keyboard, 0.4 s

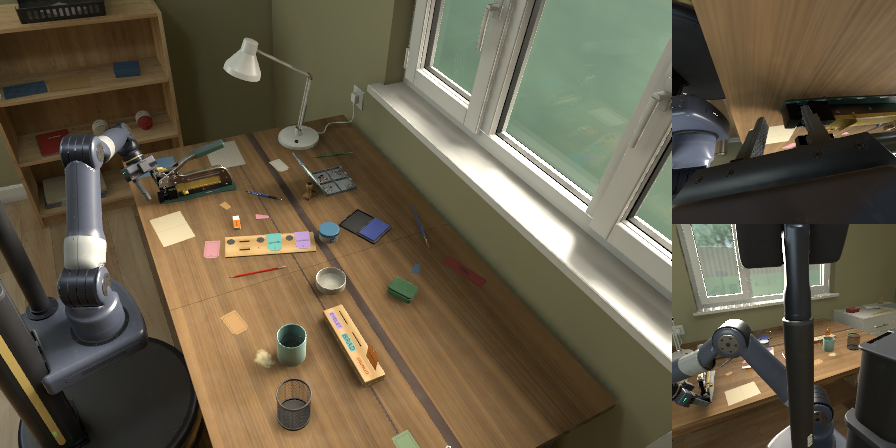R -572 1146 1423, 48 80 -37, 60 0 80, 50. Base. Camera 1929, 4 66 75, 100 -5 0

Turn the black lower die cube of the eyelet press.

> a1 f5 w3 x1
